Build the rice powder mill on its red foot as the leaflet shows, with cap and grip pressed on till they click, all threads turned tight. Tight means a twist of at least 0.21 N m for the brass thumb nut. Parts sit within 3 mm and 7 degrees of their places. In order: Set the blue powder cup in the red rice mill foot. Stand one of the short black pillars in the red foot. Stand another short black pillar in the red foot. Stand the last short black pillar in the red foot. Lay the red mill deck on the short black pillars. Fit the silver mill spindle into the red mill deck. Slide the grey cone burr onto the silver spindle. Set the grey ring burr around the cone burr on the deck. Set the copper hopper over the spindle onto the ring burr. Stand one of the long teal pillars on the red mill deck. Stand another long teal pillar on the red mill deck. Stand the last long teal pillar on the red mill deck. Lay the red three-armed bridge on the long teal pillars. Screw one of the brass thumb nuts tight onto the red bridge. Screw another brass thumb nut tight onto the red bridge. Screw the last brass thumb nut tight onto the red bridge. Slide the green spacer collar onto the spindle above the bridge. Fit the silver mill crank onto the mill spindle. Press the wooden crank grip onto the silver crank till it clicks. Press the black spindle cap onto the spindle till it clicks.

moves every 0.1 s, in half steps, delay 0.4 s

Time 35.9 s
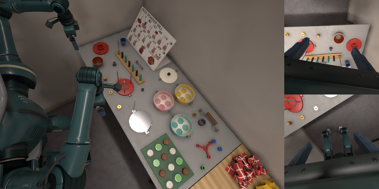C564 R464658315500600500531500405110e456616242 L414668413500600500471499596110e340625414

hold
B503502497
B512507490
B523515481
B534522472
B543527465
B548529460
B551531458
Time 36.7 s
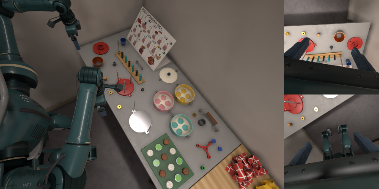C564 R468657316500600500528500404110e458616244 L421667415500600501473499596110e347625419

B550530458
B547528461
B540524467
B531520474
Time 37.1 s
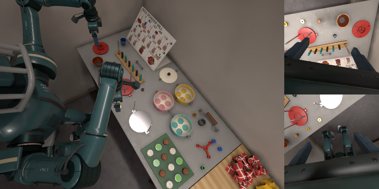C564 R487658322500600500517500401110e468616251 L451668425500600501484499599110e378625437

B520513483
B508506492
hold
hold
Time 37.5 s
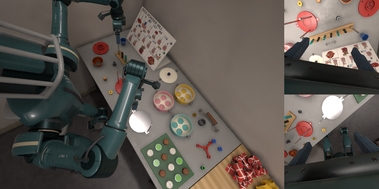C564 R504658325500600500507500400110e478616255 L478668431499600500495499600110e407625450

hold
hold
hold
hold
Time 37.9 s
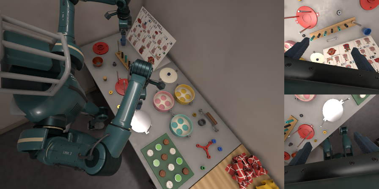C564 R505657324500600500505500400110e479616256 L481668431500600501496499600110e410625451

L496514515500510500460
L494532535500522500460
L493548558500534498464
L491558572500540498500e486574527
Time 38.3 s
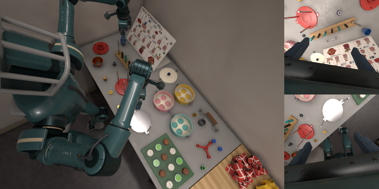C564 R505658324500600500505500400110e479616256 L481668432500600501496499600110e410625451

L493566580500544500500e481564519
L493566582500546500500e480548511
L491566582500546500500e481526505
L491566582500546500500
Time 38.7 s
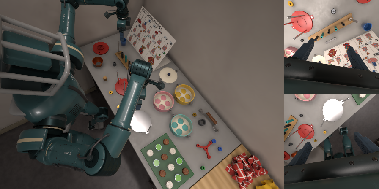C564 R505658325500600500505500400110e479616256 L480677443501600500518500598077e408637457

L491566582502546498500
L491564582502546498500
L491564582500546498500
L493566582500546500500
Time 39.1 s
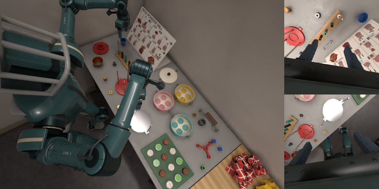C564 R505658325500600500505500400110e479616256 L479691460500600498550501587068e404644458

L493566582502546500500
L491566581502544498500
L492570574500542498500
L492578566500538500500
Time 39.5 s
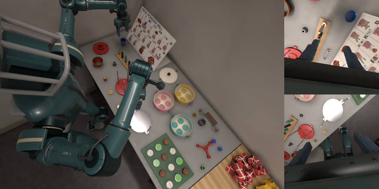C564 R505658325500600500505500400110e479616256 L477705477501600497576501565068e404647459

L496586549500528500500
L497586533502518500500
L499570516502510500500
L499550506
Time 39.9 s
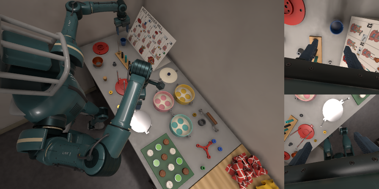C564 R505658325500600500505500400110e479616256 L476721493501600496592501539068e410657460

L500526502
L500508500
hold
hold
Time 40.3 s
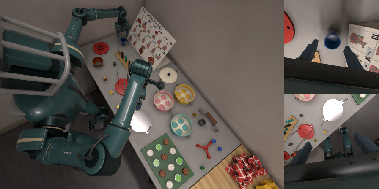C564 R505658325500600500505500400110e479616256 L475736498501600496595500530068e413665460

hold
hold
L504514499
L506528497500502498500
L506534497
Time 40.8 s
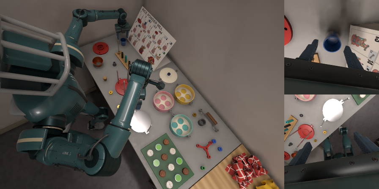C564 R505658325500600500505500400110e479616256 L475737498501600497595500530068e413665460

L502530500
L500518500
hold
hold
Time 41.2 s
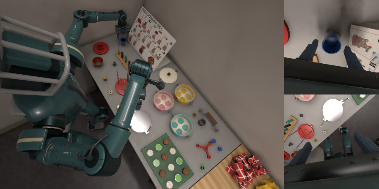C564 R505658325500600500505500400110e479616256 L476741498502600496596499529068e414668460

L500500500500500500460
L500500500500500500460
L500500500500500500460
L500500500500500500460
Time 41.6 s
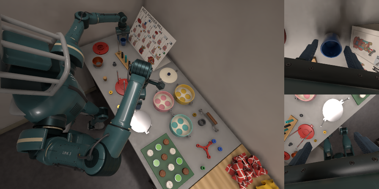C564 R505658325500600500505500400110e479616256 L476744498502600497596499530068e415669459

L500500500500500500490
L500500500500500500490
L500500500500500500490
hold
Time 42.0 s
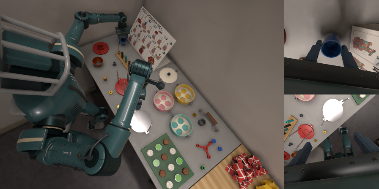C564 R505658325500600500505500400110e479616256 L476744497502600496596499529051e415669459

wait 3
L500474500
L500446500
L500418500
L500402500
L502392500
L502392500
L500392500
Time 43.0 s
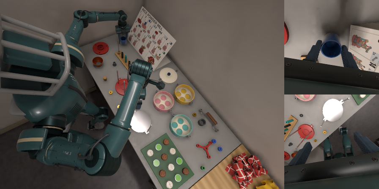C564 R505658325500600500505500400110e479616256 L476736498502600497596499530051e413664460

L499394496
L501406482498506500500
L504422461498514500500
L508448434500524500500
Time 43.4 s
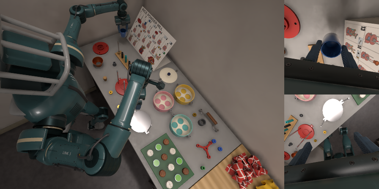C564 R505658325500600500505500400110e479616256 L476713498502600497596499529051e411659460

L510474409500530500500
L509496395500534500500
L509504391498536500500
L509506391498538500500
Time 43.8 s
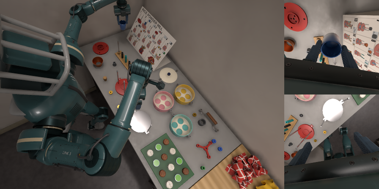C564 R505658325500600500505500400110e479616256 L477694492502600497597499523051e410657460

L510506389498538500500
L510506389498536500500
L511504391498536498500
L511504391498536498500
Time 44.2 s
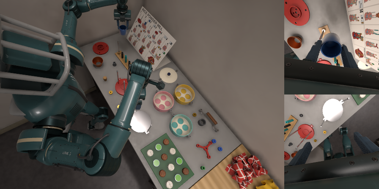C564 R505658325500600500505500400110e479616256 L478693470500600497600500497051e405650459

L511504391498538500500
L511504391498538500500
L511504391498536500500e574572492
L511504391498536500500e581552485
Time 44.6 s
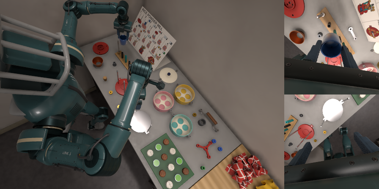C564 R505658325500600500505500400110e479616256 L480694447500600497596499470051e409655460

L511504391500536500500e582534481
L509504391500536500500e583514476
L509504391498536500500e583502472
L509512395498536500500e575494474
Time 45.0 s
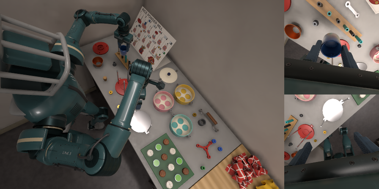C564 R505658325500600500505500400110e479616256 L482695424499600497584499446051e424669458

L509524403498534500500e568490471
L507552430498524500500e540498481
L503578457498514500500e515516490
L501594482
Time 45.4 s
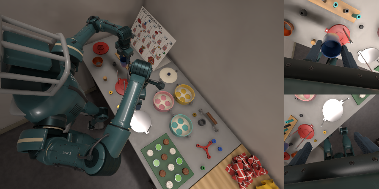C564 R505658325500600500505500400110e479616256 L484696401498600498566500425051e442671453

L499596496500502498500
L500576502
L500552500
L500526500
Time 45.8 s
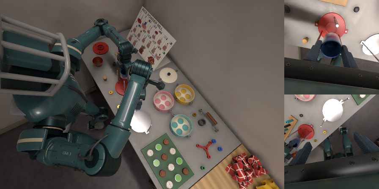C564 R505658325500600500505500400110e479616256 L485709387497600498553500415051e447674450

hold
hold
hold
hold
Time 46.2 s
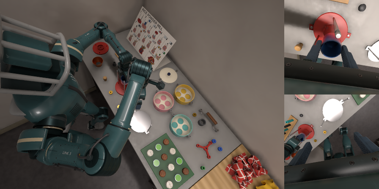C564 R505658325500600500505500400110e479616256 L485723387498600498553499415051e444678450

L501516504
L499534508
L499544506
L500544502
L500544500
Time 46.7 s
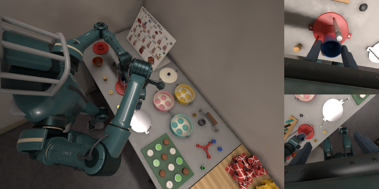C564 R505658325500600500505500400110e479616256 L485725387498600498553499415051e444678450

L500538500
L500528500
L500520500
L500514500
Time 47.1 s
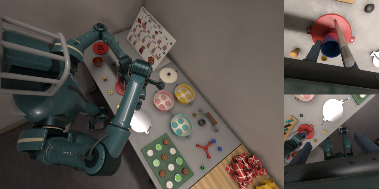C564 R505658325500600500505500400110e479616256 L485734388498600498553499415051e442681450

L500512500
hold
hold
hold
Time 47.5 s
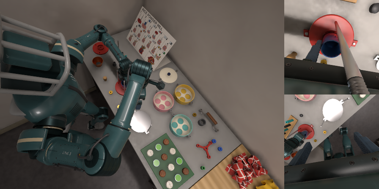C564 R505658325500600500505500400110e479616256 L485739388498600498553499415051e442683450

L500500500500500500510
L500500500502500500509
hold
hold
